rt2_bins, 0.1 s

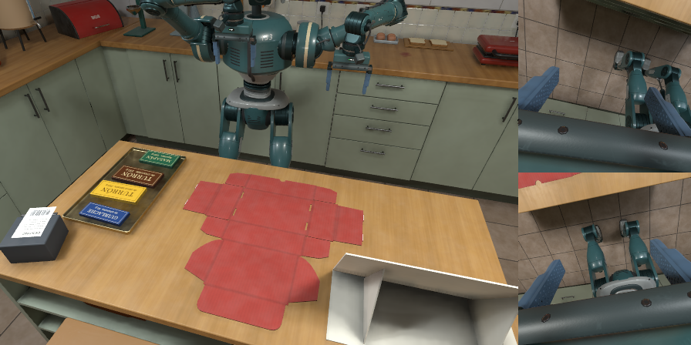R 353 1 370, 0 0 -100, 0 -100 0, 110. L 302 374 290, 0 0 -100, 0 -100 0, 110. Base. Camera 1403 315 778, -76 -17 -63, -22 98 0

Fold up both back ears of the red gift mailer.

0 128 128 128 128 128 128 0 128 128 128 128 128 128 0 133 142 127
